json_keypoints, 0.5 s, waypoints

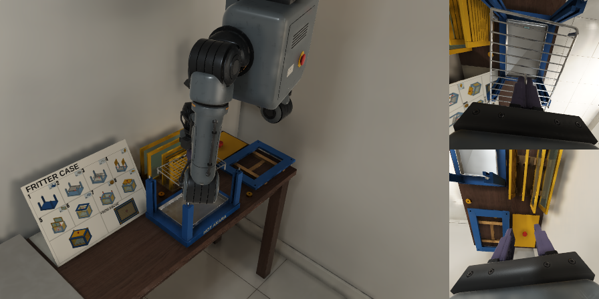R 360 -310 319, 0 0 -100, 100 0 0, 42. L 224 -2 268, 0 1 -100, -95 31 0, 4. Base. Camera -373 1105 1195, 32 -76 -57, -90 -44 7
{"right": {"points": [359.6, -309.3, 438.7, 329.0, -309.8, 318.6, 390.7, -309.9, 318.8]}, "left": {"points": [223.5, -2.8, 387.6, 212.0, 1.8, 267.6, 235.1, -5.8, 267.6]}, "base": [0.0, 0.0, 0.000]}

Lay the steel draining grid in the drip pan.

{"right": {"points": [359.6, -309.4, 438.7, 328.9, -309.8, 318.7, 390.6, -309.9, 318.7]}, "left": {"points": [221.0, -24.0, 386.8, 211.3, -21.6, 266.8, 231.1, -26.7, 266.8]}, "base": [0.0, -0.1, 0.000]}
